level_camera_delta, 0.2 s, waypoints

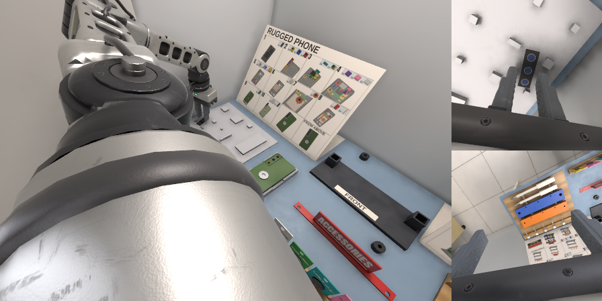R 333 -13 -256, 0 100 0, -40 0 92, 110. L -88 475 589, 0 100 0, -81 -1 59, 26. Base. Head 66 49. Camera 508, 0 76 65, 100 0 0

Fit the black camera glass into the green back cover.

L500505500 E499500
